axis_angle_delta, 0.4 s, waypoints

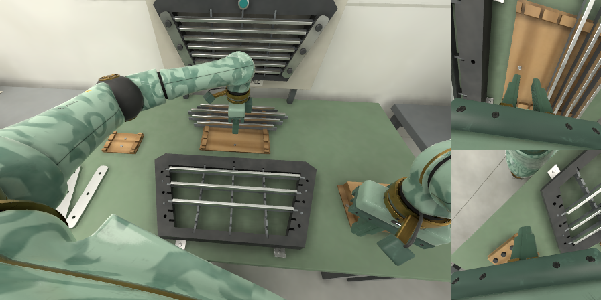R 322 -179 152, -1 1 -100, 15 99 0, 0. L 551 175 84, -1 0 -100, 94 34 -1, 22. Base. Head 23 53. Camera 125 30 544, 56 24 -80, 40 -92 0

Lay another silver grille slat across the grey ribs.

right position: 0.0 0.0 0.0
left position: 6.7 2.5 -1.7; rotation: -0.42 0.91 0.04 0.8
base: 0.0 0.0 0.0
head: -0.1 0.0
